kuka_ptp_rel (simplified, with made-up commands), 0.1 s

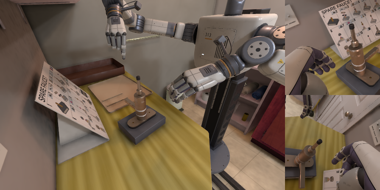R joints 103 40 -78 86 112 -74 -21, 576 -117 1170, 2 1 -100, 35 94 2, 40, tips 15 9 124, 15 84 125, 6 43 74, -10 40 65, -21 39 59. L joints 51 60 -41 136 56 -64 61, 476 129 1062, 16 -43 -89, -94 21 -27, 60, tips 15 -9 124, 21 -84 126, 4 -84 126, -12 -85 121, -28 -87 109. Torso joints 683. Base. Camera 781 407 1314, -40 -74 -54, -86 51 -6

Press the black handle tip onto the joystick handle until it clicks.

END
